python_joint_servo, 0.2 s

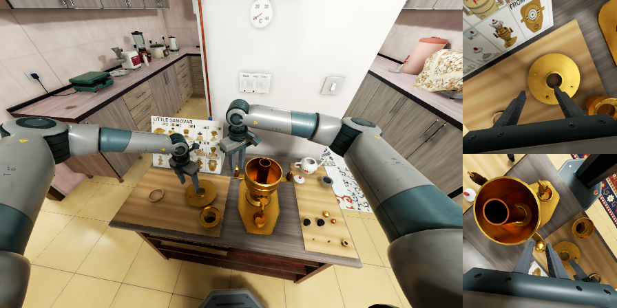R joints 82 21 -83 99 -97 96 45, 591 -45 1012, 0 0 -100, -53 85 0, 32. L joints 90 32 -116 96 -94 64 -146, 612 184 872, 0 0 -100, -51 -86 0, 74. Torso joints 784. Camera 140 -3 1515, 73 -3 -68, -4 -100 0
right.servo_j([1.430, 0.369, -1.443, 1.728, -1.696, 1.668, 0.781])
right.gripper.move(0.032)
left.servo_j([1.563, 0.563, -2.022, 1.676, -1.633, 1.115, -2.542])
left.gripper.move(0.074)
torso.move(0.784)

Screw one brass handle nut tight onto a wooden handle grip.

right.servo_j([1.447, 0.371, -1.468, 1.728, -1.683, 1.646, 0.138])
